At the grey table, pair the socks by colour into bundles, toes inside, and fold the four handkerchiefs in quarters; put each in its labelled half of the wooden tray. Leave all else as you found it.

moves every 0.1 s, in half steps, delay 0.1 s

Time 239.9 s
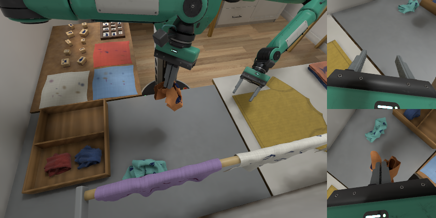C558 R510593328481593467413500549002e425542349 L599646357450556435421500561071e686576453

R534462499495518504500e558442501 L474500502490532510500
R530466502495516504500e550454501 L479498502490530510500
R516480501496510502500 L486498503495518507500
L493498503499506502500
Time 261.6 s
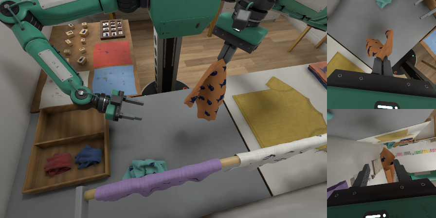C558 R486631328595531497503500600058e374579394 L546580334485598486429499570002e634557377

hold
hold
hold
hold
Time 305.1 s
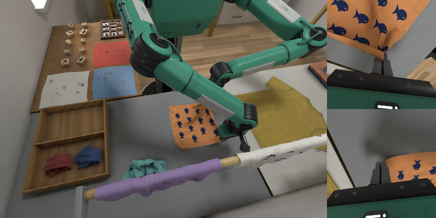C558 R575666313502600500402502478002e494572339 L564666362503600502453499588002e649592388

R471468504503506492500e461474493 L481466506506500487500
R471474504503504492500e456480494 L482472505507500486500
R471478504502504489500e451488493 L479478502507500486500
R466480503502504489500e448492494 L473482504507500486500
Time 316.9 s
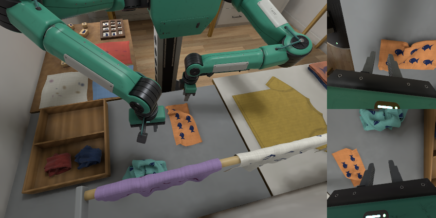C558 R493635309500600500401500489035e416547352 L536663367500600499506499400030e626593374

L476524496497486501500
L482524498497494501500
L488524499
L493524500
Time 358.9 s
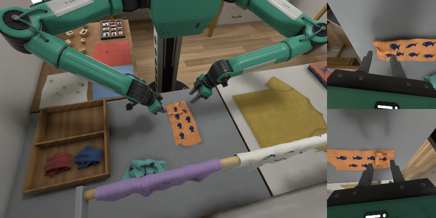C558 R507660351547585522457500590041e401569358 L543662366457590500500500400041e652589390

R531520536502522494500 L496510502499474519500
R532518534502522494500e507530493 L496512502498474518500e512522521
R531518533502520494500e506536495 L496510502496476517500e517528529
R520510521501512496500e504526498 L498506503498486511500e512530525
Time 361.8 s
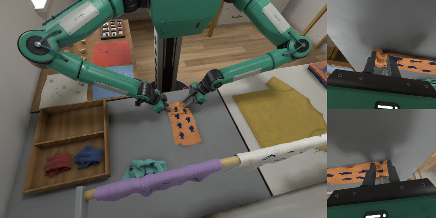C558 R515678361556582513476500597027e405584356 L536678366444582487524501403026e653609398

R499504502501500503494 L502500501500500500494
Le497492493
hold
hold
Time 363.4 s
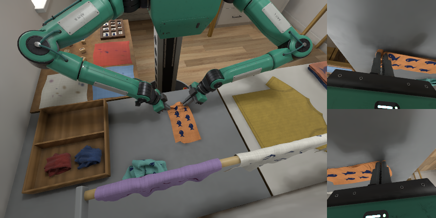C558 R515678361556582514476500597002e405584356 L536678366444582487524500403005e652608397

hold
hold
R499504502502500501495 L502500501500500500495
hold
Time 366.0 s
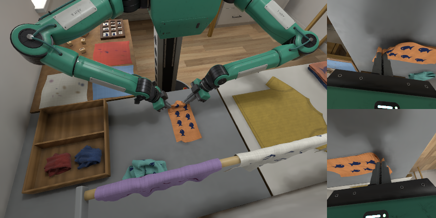C558 R515670358556582513477500597002e403580357 L537670364444582487524500403002e654602396

hold
hold
R503480492502500501500 L504480491503500499500
R506462485503500502500 L508464478504500501500
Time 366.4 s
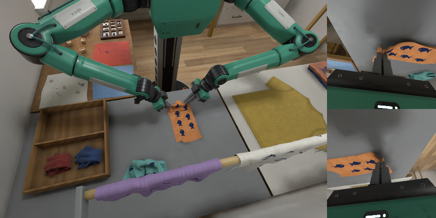C558 R515670358556582514477499597002e404579357 L537669364444582487524501403002e654602396

R506458477506500502500 L509460472506500502500
R507464476508500503500 L509464470509500501500
R509468472511500502500 L508470467509500501500e497468486
R510474468511500502500 L509474465511500502500e498474489
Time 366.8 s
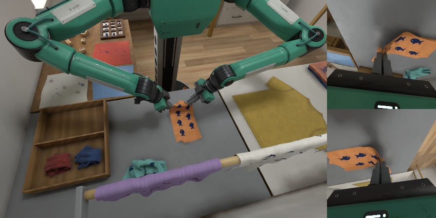C558 R517661353554582518477494597002e404575356 L539661357443582491524506403002e655596394

R511476464512500504500 L512478462513500502500e494488491
R510480461514500505500 L513480460515500503500
R511486459515500503500 L514486461515500503500
R511492459515500503500 L514492461515500503500
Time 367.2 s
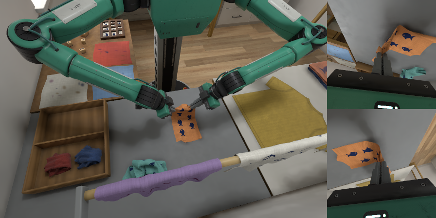C558 R519657345552581525477485596002e408574353 L541657349441581499524516404002e653593392

R511502459515500503500 L513502460515500503500
R511510459515500503500 L513512460515500503500
R510518461514500505500e540520477 L512520462515500503500
R509524462514500505500e543518476 L512524465513500502500
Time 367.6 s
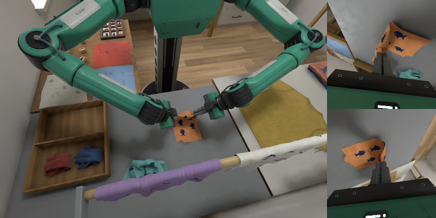C558 R522658335551578536478471593002e414578349 L544658339438578509523529407002e650596390

R507526468512500504500 L510526471513500502500
R505526475511500502500 L509528477512500504500
R505528479509500504500 L508528478511500502500
R505532482509500504500 L507530483509500501500
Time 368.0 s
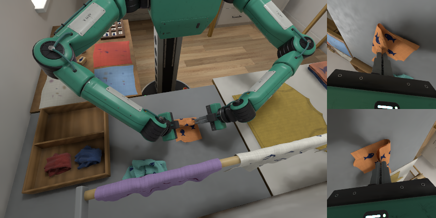C558 R524664328549576544478462590002e422583345 L546664332436575517522539410002e645601388

R503530485 L507530486506500499500
R501528488502500501500 L505530489503500499500
R500526493 L502526494
R501520496 L502522497
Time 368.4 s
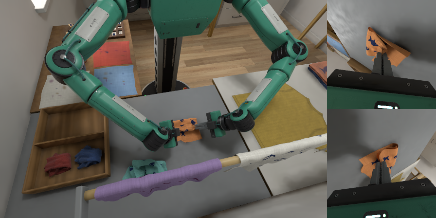C558 R525671324548574547479458588002e427588344 L547671328435574520521543412002e640606386

R501510498 L504512498
R500502500
hold
hold
R499498502500500500510 L501498503501500498510
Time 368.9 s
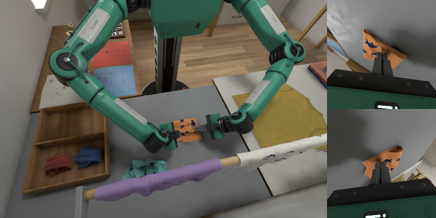C558 R526674323548574547479458588002e429590343 L547674328436574520521543412002e639608386

R499498502500500500508 L501498503501500498508
L501498503
R501496503
R501496503500500500510 L501498503499500502510
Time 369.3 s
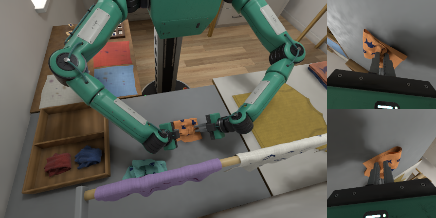C558 R525674323548574547479458588010e429590343 L548674328436574521522543412010e639607386

L502496501
R502496501
hold
R501496503499500502510 L499498502500500500510
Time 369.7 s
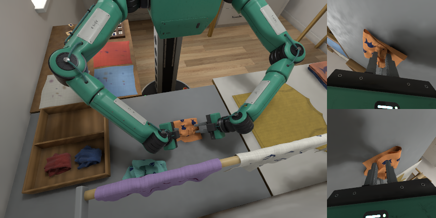C558 R525674323548574547479457588020e429590343 L548673328435574520521543412020e639608386

L499496502
R501496503500500500500
hold
hold
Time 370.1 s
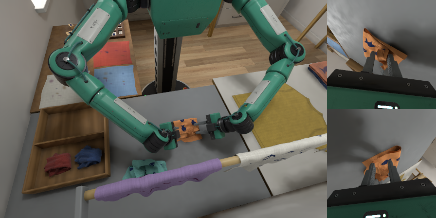C558 R525673323547574547479458588030e429590343 L548673327435574520521543412030e639607386

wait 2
L501498503
hold
L499496502
hold
L501498503
hold
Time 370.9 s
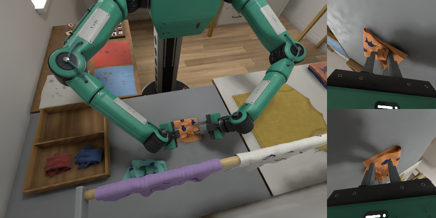C558 R525673323547574547479458588030e429590343 L547673327435574520521543412030e639607386

R500498500498500499500 L502498501498500499500
R501498491488500496500 L503498492488500496500
R504500483476500496500 L504500483476500493500
R504500481472500495500 L505500482473500494500
R502498480475500495500 L509496480475500495500
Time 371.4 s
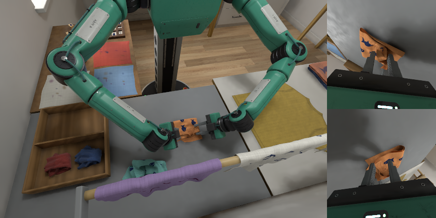C558 R526673321549577540478466592030e427589344 L548673325438577514522534409030e640606386

R500492478477500494500 L512492479476500496500
R499482480479500495500e493482500 L512484482479500495500
R498470479482500498500 L514472483483500496500e513474499
R495462479485500497500 L515462486485500497500
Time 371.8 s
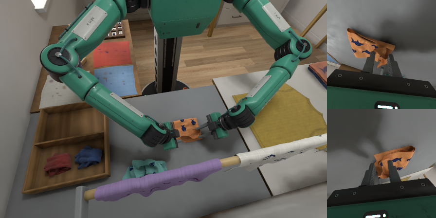C558 R526672316553581526477484596030e424586345 L550672321441581499523516404030e643603387

R495474489 L510472492
R498490499 L503490499
hold
hold
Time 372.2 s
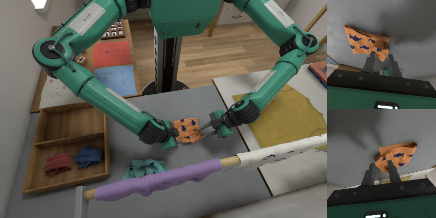C558 R525667313554582521477491597030e422582345 L552667319442582494524510403030e646599387

hold
hold
R505500528493500500493 L490500525491500499493
R511502551487500498488 L483502546487500498488
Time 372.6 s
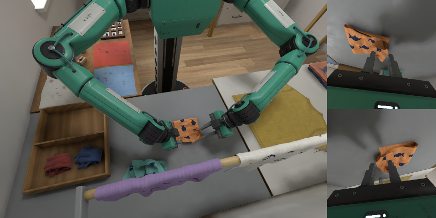C558 R525667313554582521477491597030e422582345 L552667318442582494524510403030e645599387

R514504558488500496500 L482502551488500496500
R511508551492500497497 L484506545491500499497
R509514543496500499500 L483514539496500499500
R510520538 L485520536
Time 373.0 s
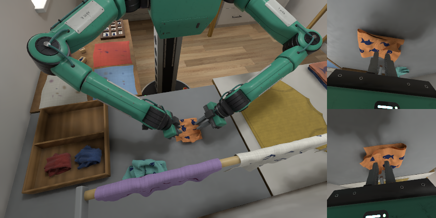C558 R528669325556582514477499597015e419580347 L548669329444582487524500403015e649597390

R507524532 L488522528
R504522522 L492524522
R503520514 L494520513
R500518507 L498516506
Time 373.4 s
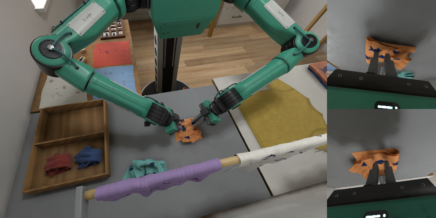C558 R529673331556582513477500597015e420582346 L545673334444582487524500403015e649600390

R499516502 L501516503
R500512500 L501514503
L501508503
R501500503500500500497
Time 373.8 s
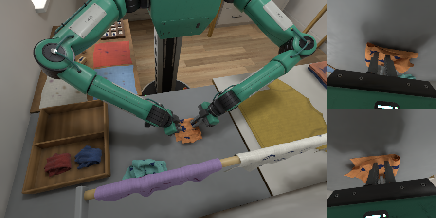C558 R529677331556582514477500597015e421584346 L545677335444582487524501403015e648602391

R501498503500500500496 L500498500500500500497
hold
R501500503500500500503
hold
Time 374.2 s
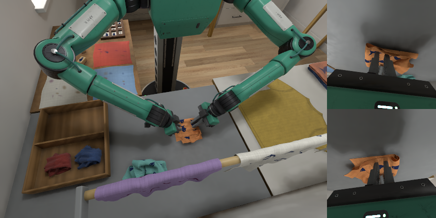C558 R529678331556582514477499597011e421584346 L545678334444582487524501403012e648602391

R501498503
hold
L501498503500500500503
hold
R500498500500500500508 L502498501500500500508
R501498496 L502498497
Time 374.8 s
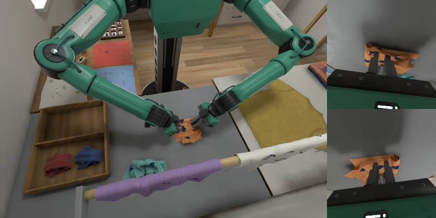C558 R529678331556582514477499597014e421584346 L545678334444582487524501403015e648602391

R503498492499500502509e508498496 L503498492500500500509
R503498492e508498496 L501498491
R503498492500500500509e507504497 L502498494500500500509
R503500492e507506497 L502498494
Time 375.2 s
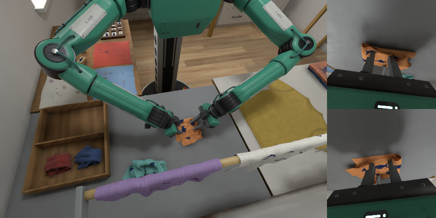C558 R529678329555582513477500597031e422584346 L545677333444582487524501403031e648602390

R503500492498500499508 L503498492499500502508
R502498494 L503498492
R503498495500500500509 L502500494500500500509
R503498492 L502500494
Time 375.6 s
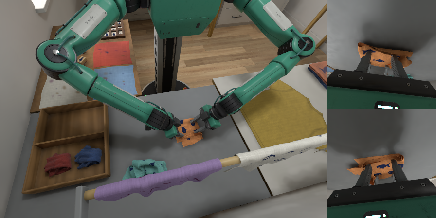C558 R530678327556582513477500597048e422584345 L546677331444582487524501403048e647603390

R503498492500500500509 L503498492498500499508
R503498492 L503498492
R503498492499500502508 L503498492500500500509
R503498492 L502498494
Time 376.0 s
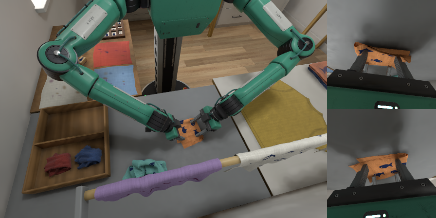C558 R530678325556582514477500597066e423585345 L546678329444582487524500403065e647603390

R502500494500500500500 L501498496
L501498498
hold
hold
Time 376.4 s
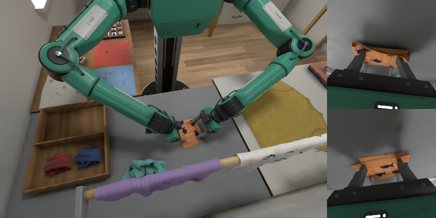C558 R530678324556582514477500597073e424586345 L547678327444582487524501403074e646603389

R498486503 L504486501
R495472504 L508472503
R492466504 L509466504e512478501
R491468506 L511466505
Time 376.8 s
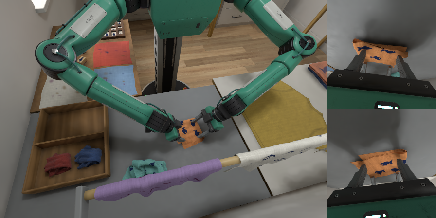C558 R530674324555582514477500597074e422584345 L548674327444582487524501403074e647601390

R492468504 L511468502
R495470504 L511470502
R498482503 L505480503
hold
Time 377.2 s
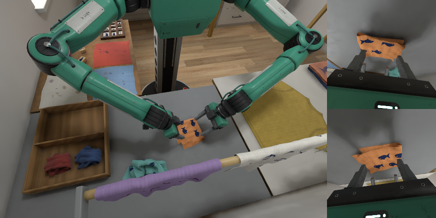C558 R528668325555582514477500597074e419580346 L550667328444582487524501403074e650597390

hold
hold
R506496512499500509494 L522478508500500500493
R510494521495500518489 L545456512500500500487
R515494525494500523500e547450474 L556446514
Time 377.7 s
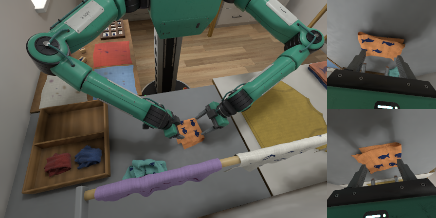C558 R528668325553584513477499597074e420578346 L551666328444582487524501403071e652596392

R514496522496500524495 L553444515500500500495
R514498522495500525500 L553440512
R511500522493500524496 L554438513501500498495
R511502522492500526500 L555432511499500497500
